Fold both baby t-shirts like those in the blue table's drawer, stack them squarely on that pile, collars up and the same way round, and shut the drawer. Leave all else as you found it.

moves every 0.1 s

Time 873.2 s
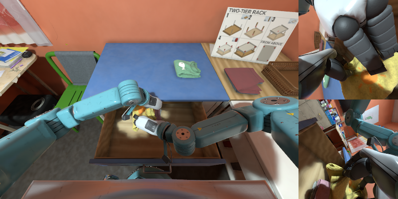C554 R490616302475582551414457527001t516540624i521555624m504556624e593570288 L502616325485584552403478508000t515457622i516442625m504444624e419583285 E500555

L500503500501501500500
hold
hold
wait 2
R500499501
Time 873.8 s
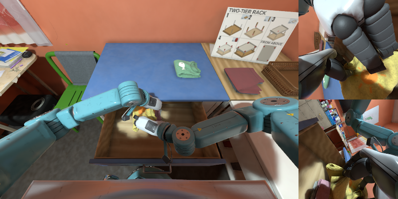C554 R490616302475582551414457527001t516540624i521555624m504556624e593571287 L502616326485584552403478508000t515457622i516442625m504444624e419583285 E500555

L499499501
R500499500
hold
hold
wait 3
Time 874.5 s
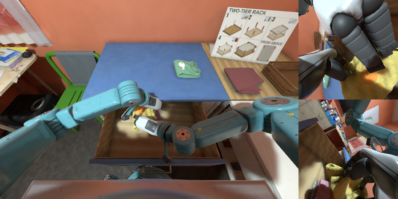C554 R490616302475582551414457527001t516540624i521555624m504556624e593570288 L501616326485584552403478508000t515457622i516442625m504444624e419583285 E500555

R500497495497500500500 L501501497497499501500
R501495490495502500500 L501501494494499501500
R502493488493503500500 L501501492492499502500
R502494487493503501500 L501501492492498502500
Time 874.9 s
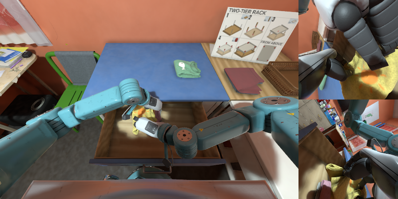C554 R491614299476585546415458532001t516540624i521555624m504556624e593570288 L501617324483587546403477509000t515457622i516442625m504444624e420583286 E500555

R502493488493502501500 L502502492492498501500
R502495489493502500500 L502503493492498501500
R501500493 L501508495494499501500
R501507498498499500500 L500514498496500501500
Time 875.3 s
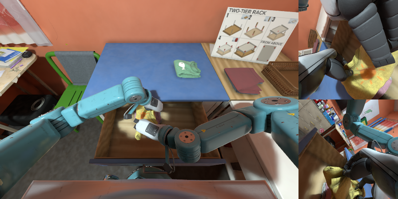C554 R491613294476589540416461537001t516540624i521555624m504556624e593570288 L502618321480591537403476508000t515457622i516442625m504444624e422583287 E500555

R500511501500497500500 L500518500
R500511502500497500500 L500517501498500501500
R500507500 L500511500
hold
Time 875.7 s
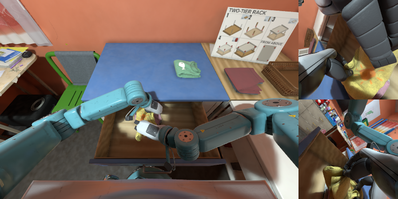C554 R491617294475589539415461535001t516540624i521555624m504556624e594571286 L502625320479592534404475509000t515457622i516442625m504444623e423585285 E500555

hold
hold
hold
hold
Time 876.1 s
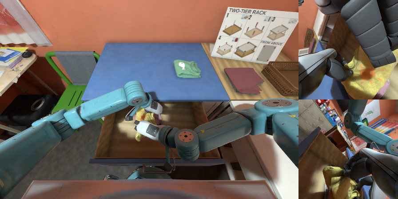C554 R491617294475589539415461535001t516540624i521555624m504556624e595571286 L502625320479592534404475509000t515457622i516442625m504444623e423585285 E500555

hold
hold
hold
hold
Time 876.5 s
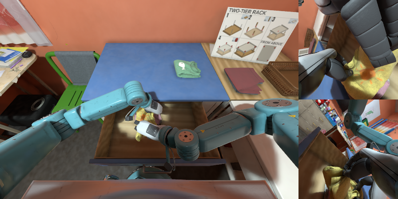C554 R491617294475589539415461535001t516540624i521555624m504556624e595571286 L502625320479592534404475509000t515457622i516442625m504444623e423585285 E500555

hold
hold
hold
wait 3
R500507505503497499500e499497502 L500506504504502499500
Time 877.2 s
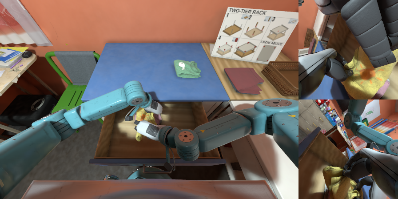C554 R491617294475589539415461535001t516540624i521555624m504556624e595571286 L502625320479592534404475509000t515457622i516442625m504444623e423585285 E500555

R499515510506494497500 L500511509509503498500
R499519512508493496500 L499515510511503497500
R499519512508493497500 L499514511511504498500
R499519514508493498500 L499514513511503498500
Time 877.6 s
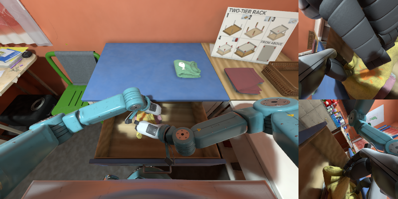C554 R491624299475586545410462523001t517540624i521555624m504556624e594571287 L502630325484587547403477511000t515457622i516442625m504444624e420587282 E500555

R500519518509494498500 L500513517512502497500
R500519520510494498500 L499514518512501497500
R501518520510495499500e498505497 L499513518511501497500
R501517518508497500500 L500512517510501498500
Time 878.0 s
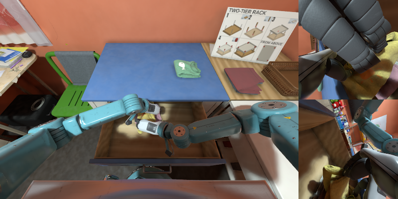C554 R491630306473581553408462511001t517540624i521555624m504556624e593573286 L502635331488580559403478509000t515457622i516442625m504444624e419589279 E500555

R501516515505499500500 L501512515508501498500t504473486
R502516514504501501500 L502512514506500498500
R502514513504501501500 L502511513506500498500
R501509508 L501507508m501508496
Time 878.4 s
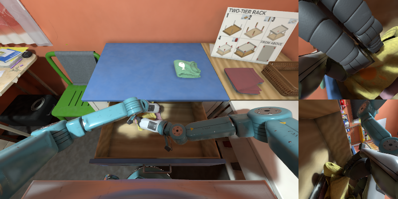C554 R492638313472576559408461507001t517540624i521555624m504556624e593578283 L503640339491573568402481507000t515457622i516442625m504444624e421591278 E500555

R500503503
L500500500
R500500500
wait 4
R502504502 L503504502499500500500
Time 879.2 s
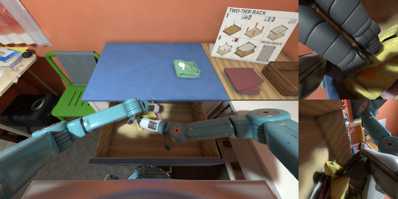C554 R492639314472575560408460507001t517540624i521555624m504556624e592579282 L503641340491572569402481507000t515457622i517442625m504444624e421591278 E500555

R505508503499501500500 L506508503498500501500
R507510503 L507510504498500501500
R507510503499500501500 L508509504498500501500
R507510502498500501500 L507509503497500500500
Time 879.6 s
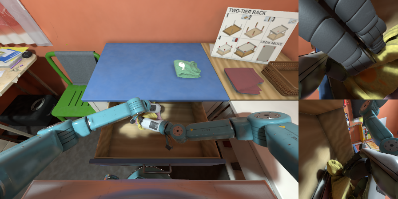C554 R494642315472576559409460508001t517540624i521555624m504556624e593581280 L505645341490574567402480508000t515457622i517442625m504444624e425591279 E500555

R507510502497502501500 L508509501497500500500
R506510501497503501500 L507510501497500501500
R505510502497502501500 L507509501497500501500
R504506501498501501500 L504505501
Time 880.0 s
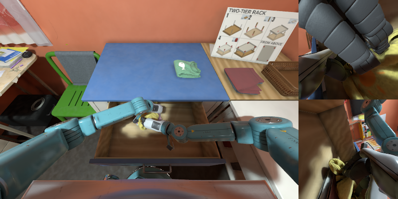C554 R496646316473578557410459512001t517540624i521555624m504556624e594583277 L508648341489577563403479509000t515457622i517442625m504444624e430591280 E500555

L502502500499500500500
R500500500
Re499498504 L500500500
hold
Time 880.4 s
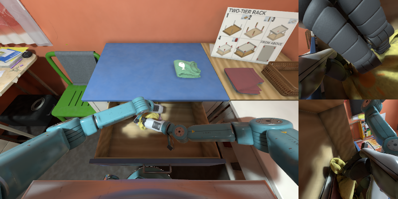C554 R497647316472578556410459513001t517540624i521555624m504556624e594583277 L509649341489577563403479509000t515457622i517442625m504444624e430591281 E500555

hold
hold
L501499500499501498500t504476488i503521491m500507497
L502499500499503497500t502489495i503513495m500502499
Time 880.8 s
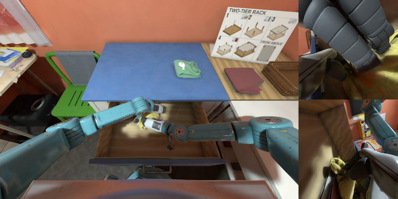C554 R497647316472578556410459513001t517540624i521555624m504556624e594582277 L509649341490578562402480509000t516457622i519442625m504444624e430591281 E500555

L502500500499504496500t499506501i502499500m500495501
L502500500499503496500t498509502i499497500
L502500500499503495500t498516502i501491500m500490501
L503499500499504495500t499516502i501491501m500492501
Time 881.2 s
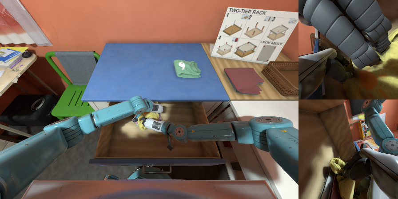C554 R497647316472578556410459513001t517540624i521555624m504556624e594582277 L510648341498579562402486514013t515466624i521439625m504438625e428590281 E500555

L504499499499505494500t500508501i500494501m500495501
L506499498498506493500t500501500m500499500
L507498498498506492500
L508497499498506492500
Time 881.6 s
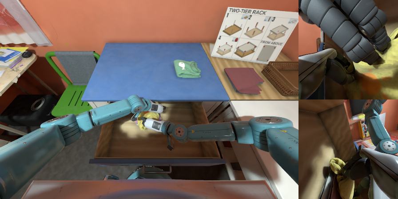C554 R497647316472578556410459513001t517540624i521555624m504556624e594582277 L513648341509580560402495521026t515474625i521433626m504433625e427588283 E500555

L508498499498506492500
L507497498497506493500
L506491493497503499500
L505484488497500506500
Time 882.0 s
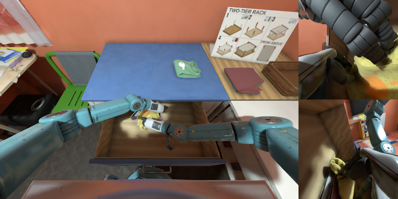C554 R497647316472578556410459513001t517540624i521555624m504556624e594582277 L516646339521581555404505529025t515473624i521433626m504434625e426585286 E500555

L504481485497499511500
L503479486497498512500t500501500m500499500
L501475487495495510500
L498470488493493508500
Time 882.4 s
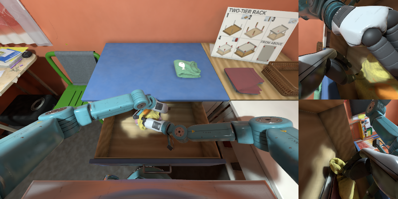C554 R497647316472578556410459513001t517540624i521555624m504556624e594582277 L517637333506585552404492526026t515474624i521433626m504433625e427583288 E500555

L497469488492492508500e502486511
L495468489492492507500t500502500i500497500m500497500
L486470493490493503500t500503500
L474471499488494498500i500497500m500497500
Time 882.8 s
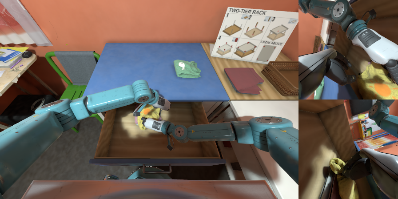C554 R497647316472578556410459513001t517540624i521555624m504556624e594583277 L513625328494591541402486517030t515476624i521431626m504431625e426577292 E500555

L467471502487495495500
L467471502487495494500
L468471503487494494500
L467474502488494494500t500502500i500498500m500498500
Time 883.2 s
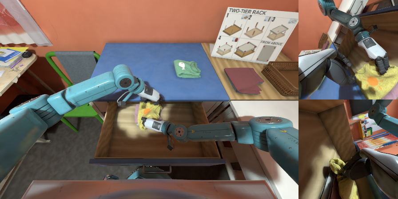C554 R497647316472578556410459513001t517540624i521555624m504556624e594583277 L500613328499597524401496510032t515477624i521429626m504429625e414572291 E500555

L465487499494495494500t500505500i500495500m500495500
L464501495500495494500
L463509493502494494500
L463510494503494494500
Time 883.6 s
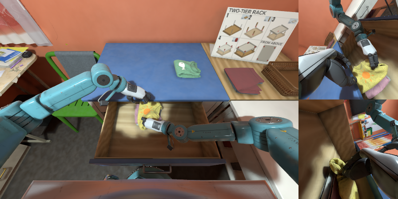C554 R497647316472578556410459513001t517540624i521555624m504556624e594583277 L486611327506598520400505502041t515481624i521425626m504424625e399572283 E500555

L463510494503494495500
L463510494503494495500
L463510493503494494500
L466509494503494494500
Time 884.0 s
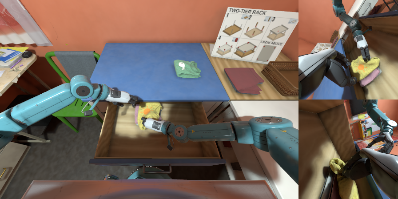C554 R497647316472578556410459513001t517540624i521555624m504556624e594583277 L472614325511596525401512495042t515482624i521425626m504424625e385571269 E500555

L478506496
hold
hold
L500500500
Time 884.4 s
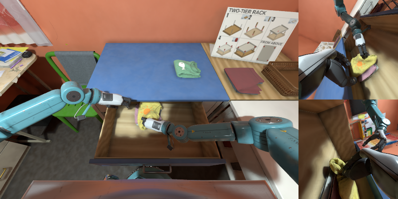C554 R497647316472578556410459513001t517540624i521555624m504556624e594583277 L465616324514595527402517491042t515482624i521425626m504424625e381570264 E500555

hold
hold
R499497500496506501500 L497499500
R498495501493511502500 L495498500
R498494501492513502500 L493498500
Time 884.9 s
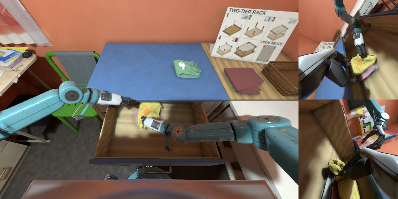C554 R497646316476581554412458524001t516540624i521555624m504556624e594582278 L464616324514595527402516491042t515482624i521425626m504424625e380569263 E500555

R499494501492513502500 L493498500
R499494501492514502500 L493498500
R499494501492514502500 L493497500
R498494500492513502500 L493498500
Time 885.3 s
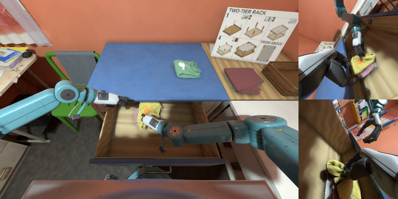C554 R496643316484586548421460546000t516540624i521555624m504556624e592583279 L461615324514595527402517491042t515482624i521425626m504424625e379568262 E500555

R499494500492513502500e493502503 L493498500
R499494501492514502500e492502503 L492498500e495493497
R499494501493514502500e492503501 L493498500
R499496501493514503500e491507498 L496498500
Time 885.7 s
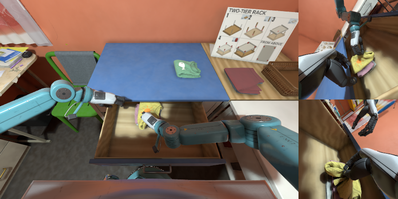C554 R496641316490591541433463564000t516540624i521555624m504556624e589584280 L458614324514595527402517491042t515482624i521425626m504424625e377566261 E500555

R499499502494515505500e492510495
R499500502494516506500
R499500501494516506500
R500500501494516505500
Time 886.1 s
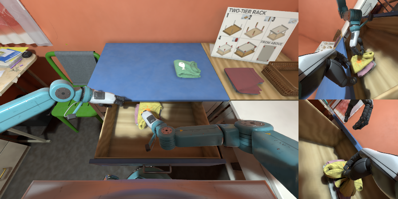C554 R496641317490593534452465581000t516540624i521555624m504556624e585588277 L458613324514595527402517491042t515482624i521425626m504424625e377565261 E500555

R500501502495515505500
R500501502495515506500
R499500502494516506500e488507496
R499500502494516505500
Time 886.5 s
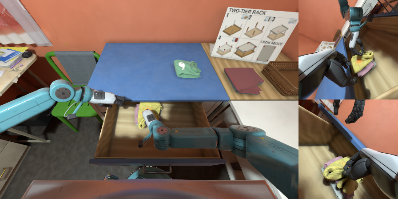C554 R496641317490595530471469591000t515540624i521555624m504556624e581592274 L458613324514595527402516491042t515482624i521425626m504424625e377565261 E500555

R499500501494515505500
hold
R500500500499503501500
R500500500500501500500
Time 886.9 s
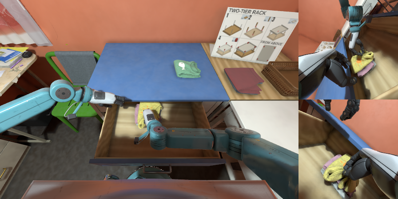C554 R496642317489596526485473595000t515540624i521555624m504556624e578594273 L458614324514595527402517491042t515482624i521425626m504424625e377565261 E500555

R500500500
hold
hold
R500487500498499498500 L488491502499496500500
R500474501497498497500 L477481503497492499500
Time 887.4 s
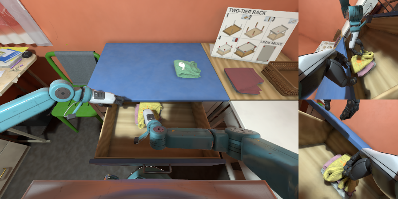C554 R496640317490596525485474595000t515540624i521555624m504556624e577594273 L456613324513595527402516489042t515482624i521424626m504424625e376564260 E500555

R499466501496498496500t502516494i500491497m500495498e499488516 L472475504496490499500
R499467501496498496500t501514495i500492498m500496499e496487517 L472475504496490499500
R499467500496498496500t502516494i499492497m500495498e494488517 L472476505496490499500
R499466500496498496500t501515494i499493497e493488515 L472477505496490499500
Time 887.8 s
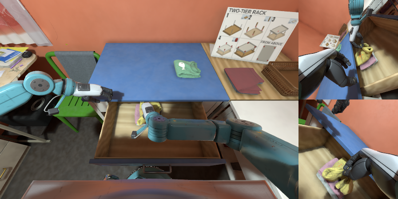C554 R496626317494598519481480596000t515540624i521554624m504556624e577589280 L444602325511597523405517474042t515482624i521425626m504424625e371556255 E500555

R498465502495497496500m500496498e493486516 L471478510496490499500
R497464504495496498500e494484516 L469479514496489499500
R497464505495496498500 L468480517496488500500
R497464505495495499500 L468480517496487500500
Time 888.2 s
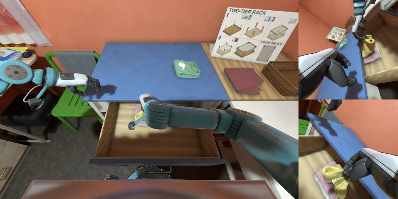C554 R495612318497599512476487596000t515540624i521554624m504556624e574583286 L431594331509598519410516459042t515482624i521425626m504424625e368550253 E500555

R497464505495495499500 L469480517496488500500
R497463506496495499500 L469481516496488500500
R494462507e489479517 L473485515496489499500
R491461509500498500500e488472520 L477489513496491498500
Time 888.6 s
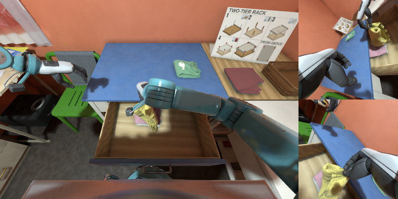C554 R493596320498600507469493595000t515540624i521554624m504556624e571576293 L419586337507599515419514443042t515482624i521425626m504424625e368548253 E500555

R490460510501498500500e491463522 L480492512497492498500
R490460510502498500500m501496499e493456522 L480492513497492498500
R490460510e495453520 L480492513497492497500
R490463509501499501500e496455515 L481492512497492497500
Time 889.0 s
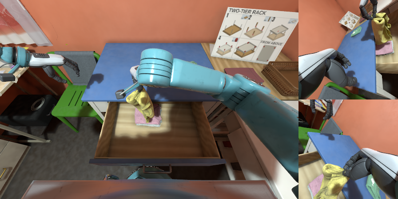C554 R489580325498600509467491594000t515540624i521554624m504556625e568559301 L411582342509599510426514434042t515482624i521425626m504424625e369548255 E500555

R494475506e498471508 L488495507
Re500489503
L500500500
hold
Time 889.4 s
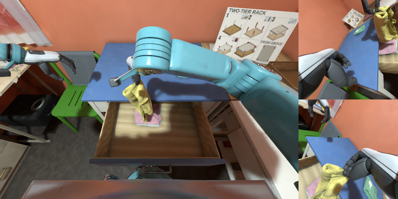C554 R488574326497600509467490594000t515540624i521554624m504556625e567551304 L408581344510599509429514431042t515482624i521425626m504424625e369547256 E500555

hold
hold
hold
hold
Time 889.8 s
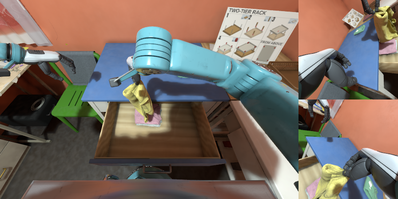C554 R488574326497600509467490594000t515540624i521554624m504556625e567551304 L408581344510599510429514431042t515482624i521425626m504424625e369547256 E500555

hold
hold
hold
hold
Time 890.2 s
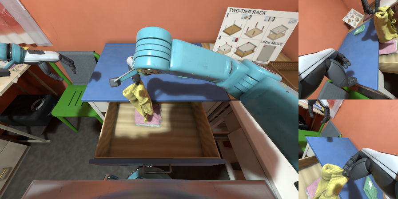C554 R488574326497600509467490594000t515540624i521554624m504556625e567551304 L408581344510599510429514431042t515482624i521425626m504424625e369547256 E500555

hold
hold
R495493511504498501500
R490487522508497503500
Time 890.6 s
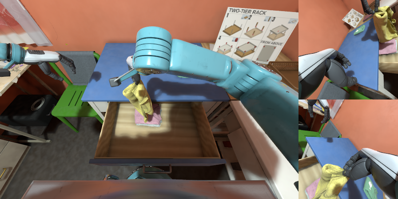C554 R487573326496599510466490594000t515540624i521554624m504556625e567551304 L408581344510599509429514431042t515482624i521425626m504424625e369547256 E500555

R488484527509497504500
R489484527509497504500t502517494i499491497m500495498
R489484527509497504500t501515494i499492497
R489486527509497504500t502517494i499491497
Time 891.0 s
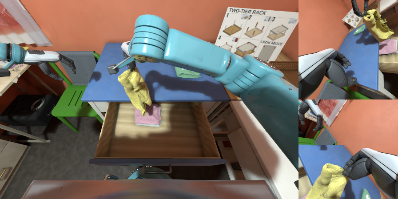C554 R482566339490597523463475589000t515540624i521554625m504556625e566549304 L408581344510599510429514431042t515482624i521424626m504424625e369547256 E500555

R490492531508497503500t501516494i500492497
R490498535506497502500t502519493i500490496m500494498e496498501
R491502538505498502500t502522491i499487495m500493497e495498501
R491503538505498503500t503525488i498485493m501491496e493500500
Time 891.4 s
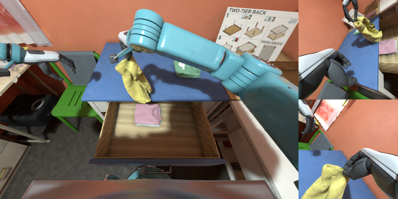C554 R478564354486594531461466585000t516540624i522554625m504556625e564547305 L408581344510599509429514431042t515482624i521425626m504424625e369547256 E500555

R491503538505498503500t503529486i498483492m501490495e491501500
R491503537505498503500t504532484i499480491m501489495
R490503538505498503500t505533483i501479490
R491503538505498503500
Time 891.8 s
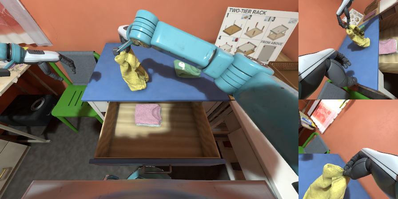C554 R474565368482592536460460582000t514541624i519554625m504555625e559548305 L408581344510599509429514431042t515482624i521425626m504424625e369547256 E500555

R491503538505498502500t505533482m501488494
R491505535504499502500
R491516520502501501500e484495499
R492528504499503500500e491496499
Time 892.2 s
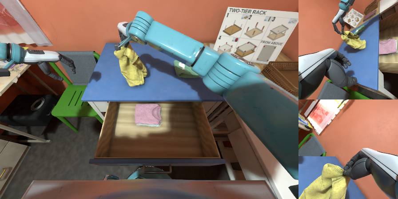C554 R471567383479589541459455579000t514541624i519554625m505555625e551546304 L408581344510599509429514431042t515482624i521425626m504424625e369547256 E500555

R493535495497504499500e492499499
R494536492497505499500t505531485i501481491m500489495e492501499
R496533487498505499500t504524489i501486493m500492496e498507498
R499529482499504500500t503516494i501491497m500494498e504514498
